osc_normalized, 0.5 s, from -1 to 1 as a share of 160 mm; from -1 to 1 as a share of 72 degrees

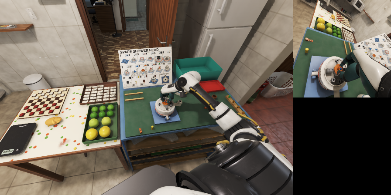R 445 -390 124, 0 2 -100, 76 65 2, 6, tips 15 31 124, 16 59 125, 7 45 63, -10 43 56, -22 42 51. Base. Camera 61 -44 701, 59 -33 -73, -48 -87 0

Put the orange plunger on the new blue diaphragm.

[0.000, 0.000, 0.000, 0.000, 0.000, 0.000, 0.78, -0.006, -0.071, 0.013, -0.007, 0.072, 0.015, 0.000, 0.000, 0.000, 0.000, 0.000, 0.000, 0.000, 0.000, 0.000, 0.000, 0.000, 0.000]
